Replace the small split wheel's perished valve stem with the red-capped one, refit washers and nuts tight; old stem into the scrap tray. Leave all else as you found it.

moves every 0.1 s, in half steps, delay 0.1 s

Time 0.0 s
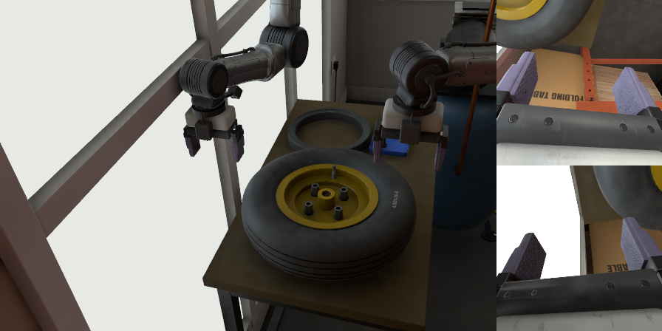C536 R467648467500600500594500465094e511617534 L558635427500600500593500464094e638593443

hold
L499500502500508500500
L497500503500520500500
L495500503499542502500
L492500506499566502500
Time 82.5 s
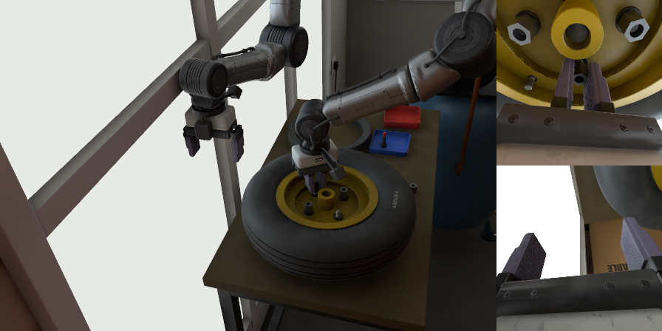C536 R466648467500600500594500465094e511617534 L521682473500600500405500470016e591596459

L502498501500376500500e517524523
L502496501500376500500
L502494501502378501500
L503492500500382500500
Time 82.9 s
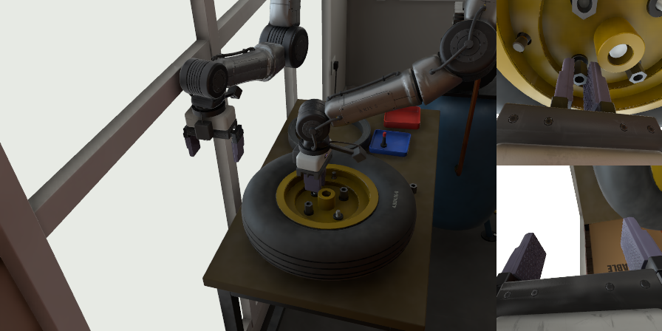C536 R466648467500600500594500465094e511617534 L521682473500600500462500407016e594601464

L503492500500416500500
L503492500500462500500
hold
hold
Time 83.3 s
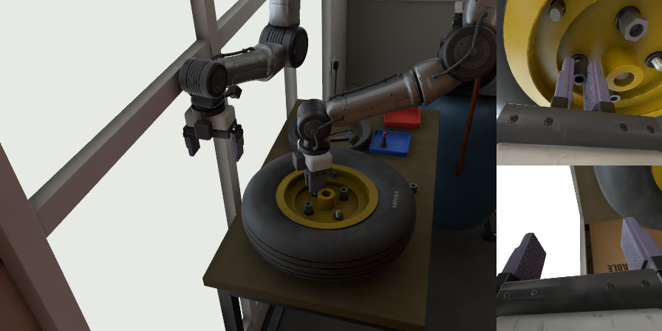C536 R466648467500600500594500465094e511617534 L521682473500600500520500402016e597605469

L502492501500456500500
L502492501500410500500e510514522
L502492501500386500500e511518530
L502492501500384500500e510518538
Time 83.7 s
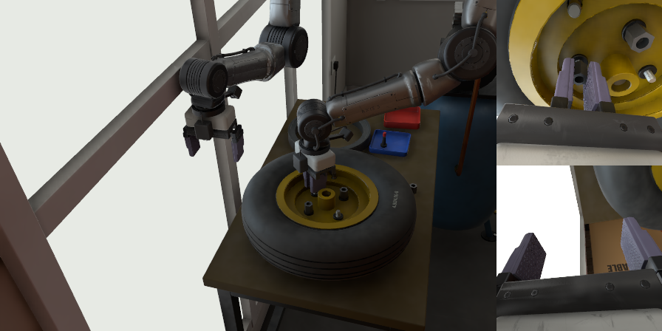C536 R466648467500600500594500465094e511617534 L521682473500600500549500413016e597606472

L502492501500384500500e509518542
L502492501502384501500e508516543
L503500500500386500500e502514547
L502500501500384500500e498512543
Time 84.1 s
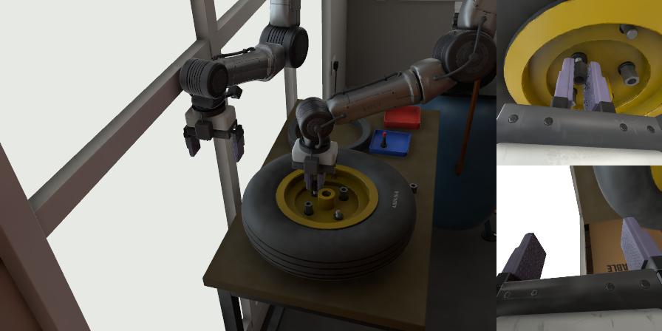C536 R467648467500600500594500465094e511617534 L521681473500600500597500476016e599610480

L502500501500384500500e498508527
L502500501500384500500e499504510
L500500500501384498500e498500499
L501500498501384498500e498500499
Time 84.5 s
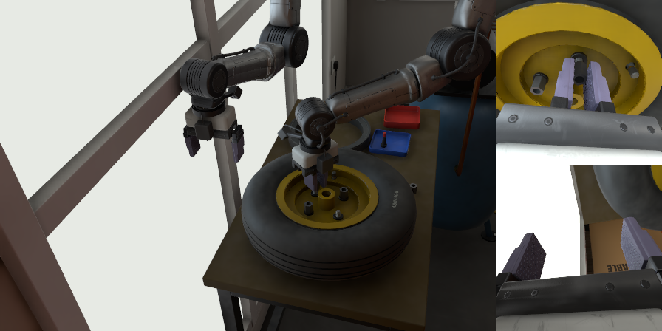C536 R466648467500600500594500465094e511617534 L521681473499600500583500555016e599611486

L500500500500384500500e500500503
L500500500500392500500e500500506
L502500501500430500500
hold
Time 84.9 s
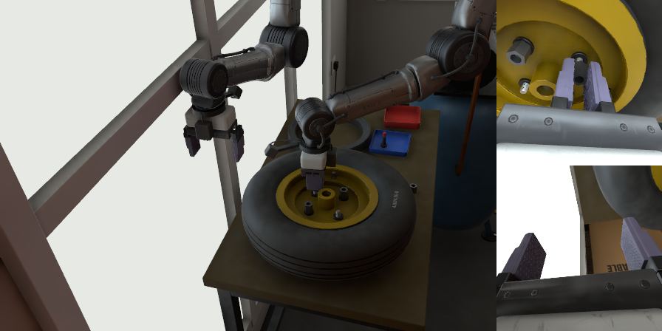C536 R467648467500600500594500465094e511617534 L521681473500600500518500598016e598611486

hold
hold
L500488500
L500474500
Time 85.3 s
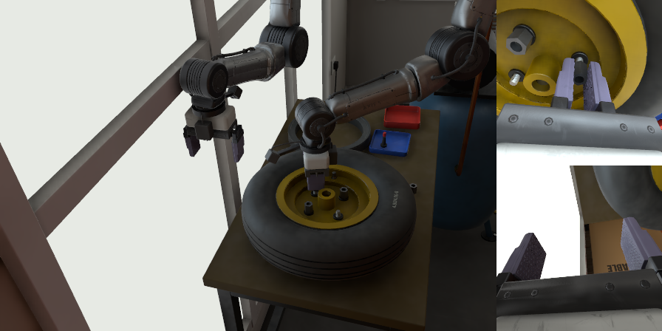C536 R466648467500600500594500465094e511617534 L521681473500600500506500600016e598612487

L502462501e509508518
L506458502500506500500e511510530
L518464510500522500500e522512527
L534474516498540499500
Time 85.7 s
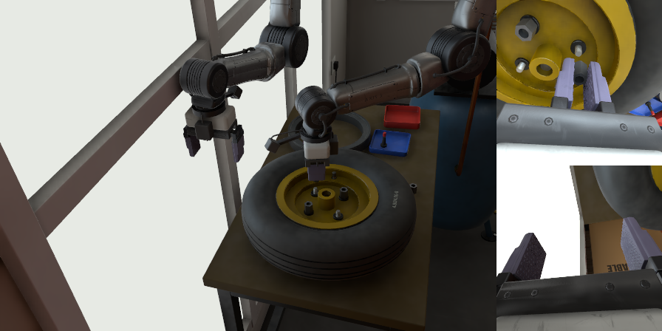C536 R466648467500600500594500465094e511617534 L522673473499600500509500600016e600613490

L557488522498564499500
L573496531500586500500
L587500540500602500500e596506456
L591500544501610498500e596498446
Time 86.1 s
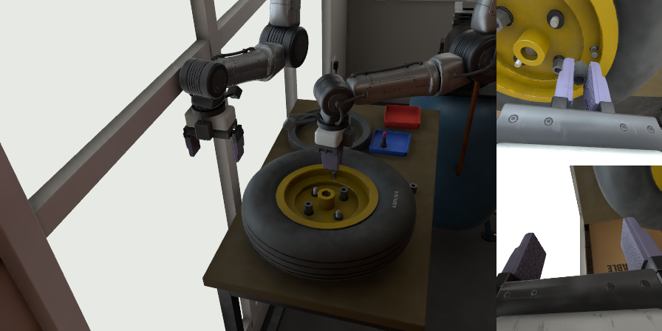C536 R466648467500600500594500465094e511617534 L534671479500600500556501583016e613616489

L594500544501612498500e592490442
L594502544501612498500e586484442
L594502544500612500500e579476441
L594504544500612500500e569472443
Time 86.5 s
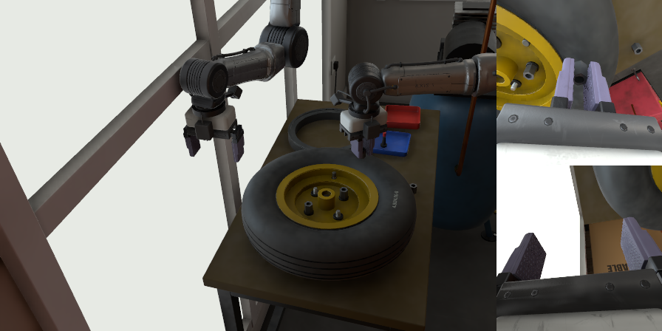C536 R467648467500600500594500465094e511617534 L553671488500600499598500518016e632614478

L593514542501612498500e560470446
L591530541501610498500e547472451
L579552536501596498500e531478466
L566572530500578500500e516488482
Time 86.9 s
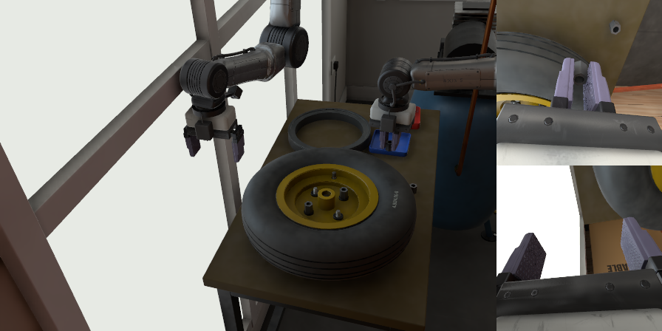C536 R467648467500600500594500465094e511617534 L572675497500600500582500443016e645608467

L543588521500554500500e497500500
L525596511500532500500e485510514
L509592505e476516525
L502582501500504500500e475516526
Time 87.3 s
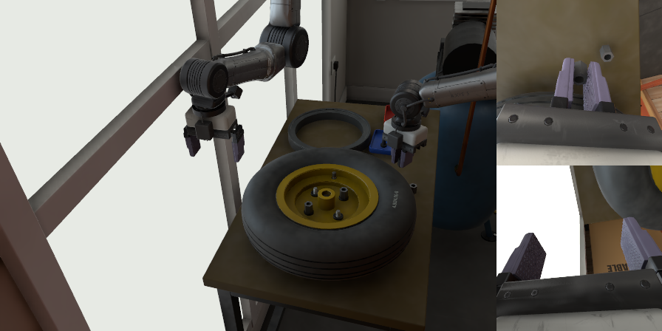C536 R467648467500600500594500465094e511617534 L581693500500600500558500419016e645608466

L502562501e478514523
L500544500e483510517
L500524500e489506509
L500510500
